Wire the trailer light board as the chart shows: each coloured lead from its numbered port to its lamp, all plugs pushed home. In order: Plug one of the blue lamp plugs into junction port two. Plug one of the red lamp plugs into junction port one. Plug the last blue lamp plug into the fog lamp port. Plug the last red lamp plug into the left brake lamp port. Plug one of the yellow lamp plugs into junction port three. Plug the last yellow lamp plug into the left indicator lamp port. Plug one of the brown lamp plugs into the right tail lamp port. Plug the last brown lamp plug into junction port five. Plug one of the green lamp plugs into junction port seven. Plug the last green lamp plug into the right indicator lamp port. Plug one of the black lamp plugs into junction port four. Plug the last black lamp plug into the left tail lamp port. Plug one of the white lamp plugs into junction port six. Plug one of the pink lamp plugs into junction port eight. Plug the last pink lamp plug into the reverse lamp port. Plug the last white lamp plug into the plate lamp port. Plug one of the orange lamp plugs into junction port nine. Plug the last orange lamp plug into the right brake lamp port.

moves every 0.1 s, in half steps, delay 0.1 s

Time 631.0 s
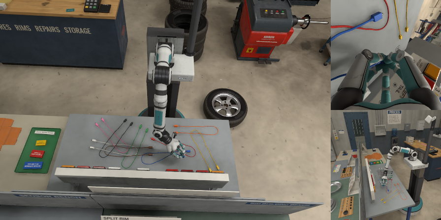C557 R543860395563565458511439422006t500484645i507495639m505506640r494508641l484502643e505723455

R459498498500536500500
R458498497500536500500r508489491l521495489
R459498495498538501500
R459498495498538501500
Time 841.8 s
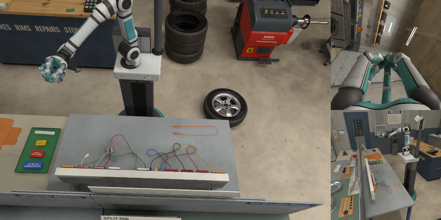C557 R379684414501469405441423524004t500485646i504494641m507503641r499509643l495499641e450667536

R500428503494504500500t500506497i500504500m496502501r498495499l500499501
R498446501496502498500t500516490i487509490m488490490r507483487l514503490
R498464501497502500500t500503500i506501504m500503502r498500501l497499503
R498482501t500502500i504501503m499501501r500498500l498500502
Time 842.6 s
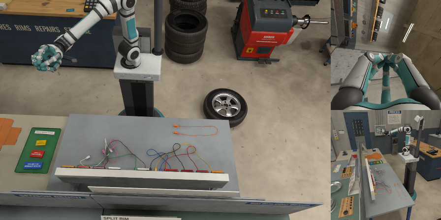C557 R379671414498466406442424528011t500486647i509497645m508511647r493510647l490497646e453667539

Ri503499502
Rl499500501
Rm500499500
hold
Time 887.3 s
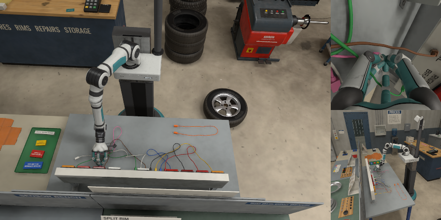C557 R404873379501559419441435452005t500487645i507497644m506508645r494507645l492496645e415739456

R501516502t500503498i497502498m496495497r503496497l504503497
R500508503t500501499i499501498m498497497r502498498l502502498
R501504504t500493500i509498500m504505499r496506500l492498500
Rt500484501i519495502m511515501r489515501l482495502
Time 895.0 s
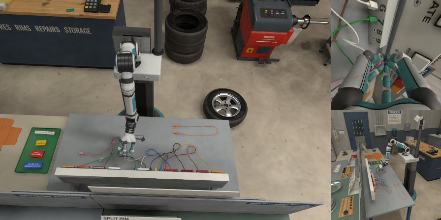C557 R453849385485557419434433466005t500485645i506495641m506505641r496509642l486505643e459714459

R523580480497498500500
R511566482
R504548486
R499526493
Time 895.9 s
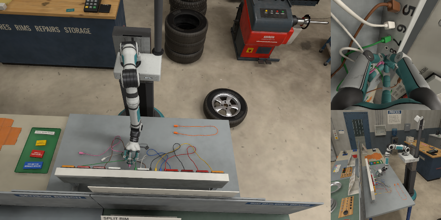C557 R456865380485555418434432467005t500485645i506494641m506505641r497509642l486505643e463733452

R507524496484500503500
R508516491
R504510489
R501506492
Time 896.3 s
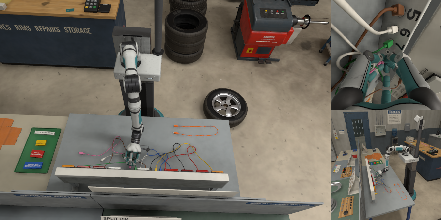C557 R458870378485547413435429473005t500485645i506494641m506505641r497509642l486505643e464740450

R501502492
R499500493
R499498493
R498498494
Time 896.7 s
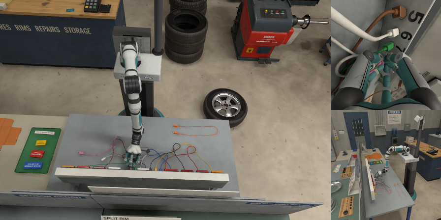C557 R458871376485548413436429472005t500485645i506494641m506505641r497509642l486505643e464741450

hold
R499498498
hold
hold
R499498496
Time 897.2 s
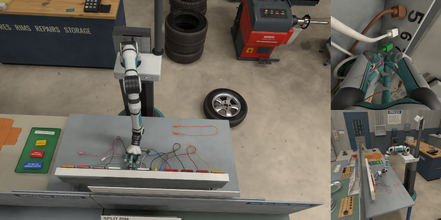C557 R458871375485548413436429472005t500485645i506494641m506504641r497509642l487505643e464741450

R498498494
R498498491
R498500489
R500500484
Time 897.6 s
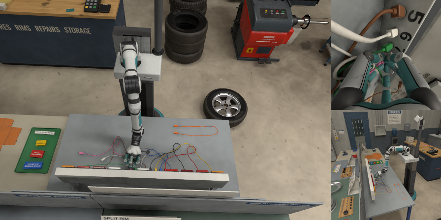C557 R458871375485548414436429472005t500485645i506494641m506504641r497509642l487505643e464741450

R499500480
R497498479r513477479
R498498476
hold
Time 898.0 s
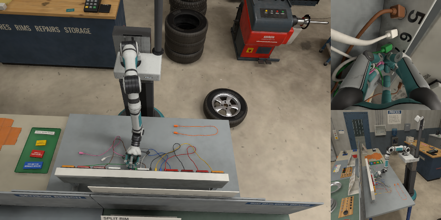C557 R458871373485548414436429472005t500485646i505494641m506504640r497509642l487505643e464742450

Rl531498477
R496498493
R497498500
R497498505
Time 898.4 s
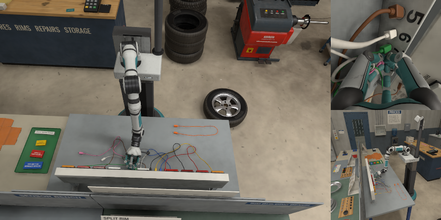C557 R458871373485548414435429472005t500485646i505494641m506504641r497509642l487505643e464742450

R498498510
hold
hold
R498498504i477511480l530500477
R497498500t500516489i486508488m490491490r507485488l521498485
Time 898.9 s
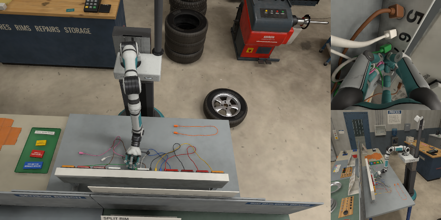C557 R458871373485547413435429472005t500485646i505494641m506504640r498509642l488505643e464741450

R497494500t500500497i506501500m501506501r495501500l502493498
R497492503t500488501i520497505m510518506r487513505l487489503
R500492506t500487501i521496506m510519506r486514505l484488504
R501492510t500495502i510500505m504508505r493506504l491492504
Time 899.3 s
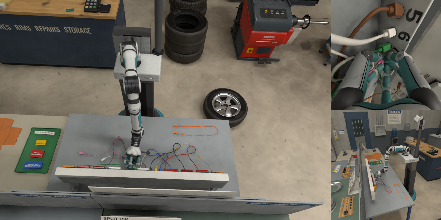C557 R458870373485547413435429473022t500478646i516493643m511514644r491515644l481500644e464741450

R502490517t500496502i505500502m502504502r497503502l492491503
R498488523t500493500i505500500m502503500r497503500l493491501
R495484528500504500500t500489500i508498500m505507500r495506500l490490500
R489480536502508499500t500494500r496506500l491493500
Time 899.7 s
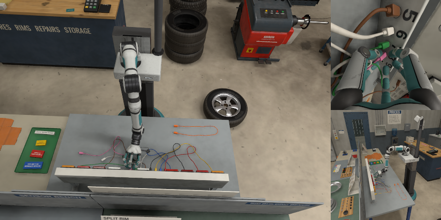C557 R458868377484548413435429473039t500470647i525492646m516521647r484521647l471489647e465737451

R478470545502514499500t500499500m503504500r497504500l493496499
R465462551503520500500i502499500
R452458552503528500500l500502500
R442460550504532499500l504505500
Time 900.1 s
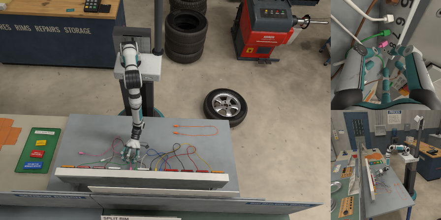C557 R452861387474549417432430479050t500466647i531490647m519526647r481526646l463484646e465728454

R436468545504534499500l505505500
R433474539503536497500l505503500
R432480532503536497500
R431484525504536499500
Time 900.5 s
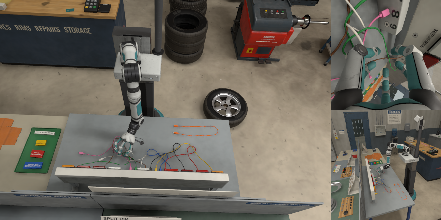C557 R438855396455552428427431496050t500467647i531490647m519526647r481526646l468489647e463721456

R430490523506536498500
R430492520505536496500
R428494517503536497500
R428496514503536497500
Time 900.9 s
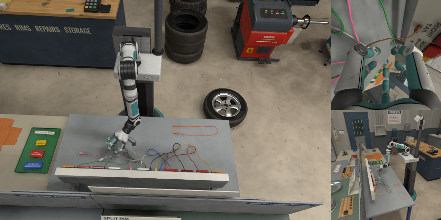C557 R422853401439556444427433513050t500467647i531490647m519527647r481527646l469489647e457718456

R428500514502536496500
R427502513502536496500
R425504511502536496500
R426506509502536496500
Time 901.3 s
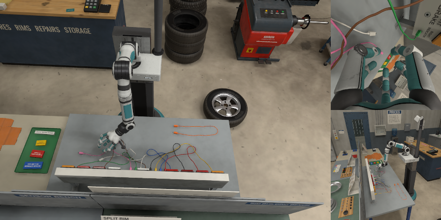C557 R406853404428558463431434531050t500467647i531490647m519527647r481527646l469489647e450719456

R424510507502534496500
R421512507502534496500
R420516505502536496500
R423518503500534494500
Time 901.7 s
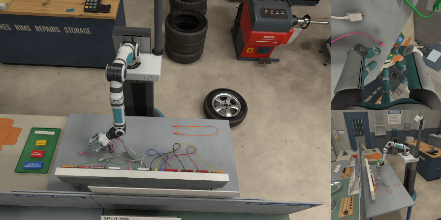C557 R389856406422561485440436548050t500467647i531490647m519527647r481527646l469489647e440724454

R430522502500530494500
R439524500500528497500
R453524501500522497500
R469520500499516498500
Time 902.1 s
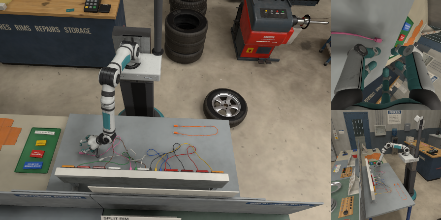C557 R374862406423564503451438561050t500467647i531490647m519527647r481527646l469489647e432733453

R483510502
R496502501500502500500
hold
hold
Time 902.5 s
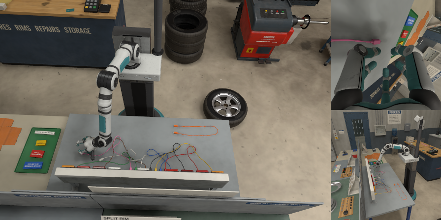C557 R371864406424564507454438563050t500467647i531490647m519527647r481527646l469489647e430736452

R489506496
R477514488
R470524484
R470532484
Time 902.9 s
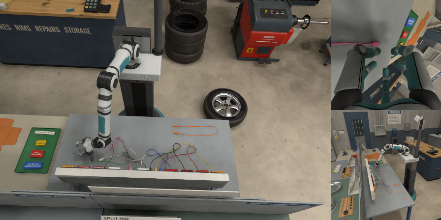C557 R368866404424564507454438563050t500467647i531490647m519527647r481527646l469489647e428740452

R480536489500500500500
R489534494t500502500i498501500m499499500r501499500l502501500
R496524498t500503499i496501499m498497499r502497499l503501499
R500516503t500509497i488504496m493490496r507490496l511504496
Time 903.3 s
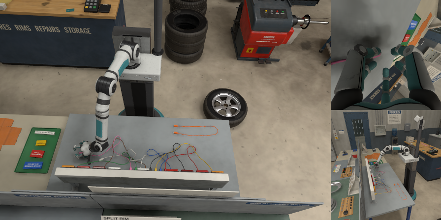C557 R364874402424564508454438563048t500468647i530490647m519526647r481526646l470490647e426749451

R501510502t500503500i498501500m499498500r501498500l502501500
R501508502t500504501i498501501m498498501r502498501l503501501
R503506503t500505501i497501502m498498502r502498502l503501502
R503504503t500509501i492502501m495493501r505494501l507502501
